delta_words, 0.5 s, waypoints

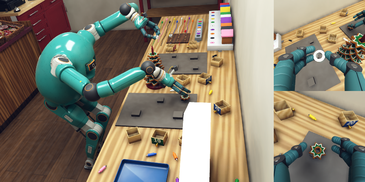R 138 792 1135, 73 68 3, 19 -16 -97, 55, tips 0 -37 145, 12 36 146, -12 36 147. L 26 614 1476, 68 64 -36, -61 21 -77, 21, tips 0 20 145, 12 -17 146, -12 -19 147. Base. Camera 866, -8 56 83, 99 14 0

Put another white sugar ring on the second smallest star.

R right 0 tipaway 0 open 1t500500500i500500500m500500500 L left 25 up 35 near 102 cw 10 close 18t500497500i500503500m500504499 B500500500
